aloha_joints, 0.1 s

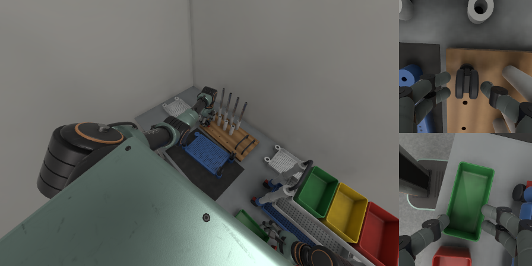R joints -33 11 136 30 -99 5, 234 -175 105, -1 36 -93, 99 11 3, 42, tips 0 -30 145, 12 29 147, -12 29 147. L joints 39 12 47 10 -88 161, 603 356 65, -1 0 -100, 98 -18 -1, 39, tips 0 29 145, 12 -28 146, -12 -28 146. Torso joints 769. Base. Head 37 55. Camera 110 44 768, 45 35 -82, 61 -79 0
[0.689, 0.214, 0.825, 0.167, -1.531, 2.812, 0.31, 0.000, 0.029, 0.145, 0.012, -0.028, 0.146, -0.012, -0.028, 0.146, -0.580, 0.186, 2.375, 0.527, -1.732, 0.088, 0.33, 0.000, -0.030, 0.145, 0.012, 0.029, 0.147, -0.012, 0.029, 0.147, 0.769, 0.000, 0.000, 0.000, 0.653, 0.960]

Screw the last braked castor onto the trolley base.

[0.688, 0.215, 0.828, 0.168, -1.532, 2.813, 0.26, 0.000, 0.025, 0.145, 0.012, -0.024, 0.146, -0.012, -0.024, 0.146, -0.580, 0.185, 2.374, 0.527, -1.732, 0.088, 0.33, 0.000, -0.030, 0.145, 0.012, 0.029, 0.146, -0.012, 0.029, 0.146, 0.769, 0.000, 0.000, 0.000, 0.653, 0.960]
